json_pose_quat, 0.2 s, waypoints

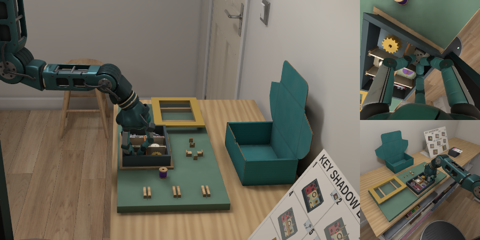R 405 29 57, 0 -3 -100, -96 -28 1, 8, tips 0 -19 153, 7 4 149, -8 4 149. Base. Camera 717 -1176 803, -13 88 -45, 98 17 5
{"arm": {"position": [0.405, 0.029, 0.057], "rotation": [0.010, 0.799, -0.601, 0.009], "gripper": 0.008, "thumb": [0.000, -0.019, 0.153], "index": [0.007, 0.004, 0.149], "middle": [-0.008, 0.004, 0.149]}, "base": [0.000, 0.000, 0.000]}

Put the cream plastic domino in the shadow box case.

{"arm": {"position": [0.405, 0.028, 0.054], "rotation": [0.010, 0.800, -0.600, 0.007], "thumb": [0.000, -0.013, 0.151], "index": [0.011, 0.006, 0.151], "middle": [-0.010, 0.006, 0.150]}}
